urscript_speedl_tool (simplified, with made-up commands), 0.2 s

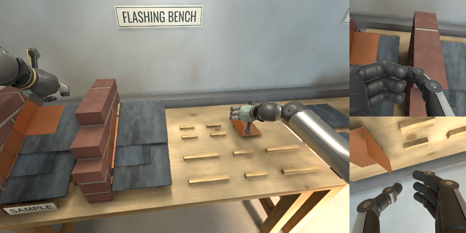R 321 494 705, -18 60 78, -98 -19 -8, 19, tips 0 -19 145, 23 17 146, 0 17 147, -23 17 147. L -377 261 496, -8 67 74, 99 -2 12, 0, tips 0 0 145, 23 -11 108, 0 -11 108, -23 -11 108. Base. Head -10 35. Camera 666, 0 58 81, 100 0 0

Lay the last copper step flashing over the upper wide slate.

right: speedl(in_tool([-0.041, -0.199, 0.072, 0.29, 0.20, -0.54]), a=5)
right: rq_move(217)
right: set_thumb([0.000, 0.000, 0.000])
right: set_index([0.000, 0.000, 0.000])
right: set_middle([0.000, 0.000, 0.000])
right: set_ring([0.000, 0.000, 0.000])
left: speedl(in_tool([0.000, -0.002, -0.001, 0.00, 0.00, 0.00]), a=5)
left: rq_move(254)
left: set_thumb([0.000, 0.000, 0.000])
left: set_index([0.000, 0.000, 0.000])
left: set_middle([0.000, 0.000, 0.000])
left: set_ring([0.000, 0.000, 0.000])
set_base([0.000, 0.000, 0.00])
set_head([0.00, 0.00])
